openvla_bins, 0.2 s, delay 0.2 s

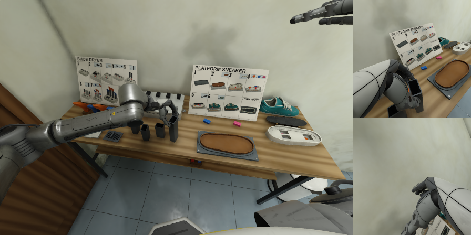R 347 -268 345, -42 -42 81, 89 -36 28, 104, tips 9 -10 133, 25 112 135, 7 113 135, -11 113 131. L -20 14 634, 38 76 53, -43 65 -62, 40, tips 14 -22 134, 25 -77 135, 6 -78 135, -11 -47 60. Base. Camera 631, 0 -69 -73

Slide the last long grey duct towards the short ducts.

128 128 128 128 128 128 255 128 128 128 128 128 128 128 128 128 128 128 128 126 129 128 128 120 120 61 128 128 128 128 128 128 128 128 128 128 128 128 128 128 128
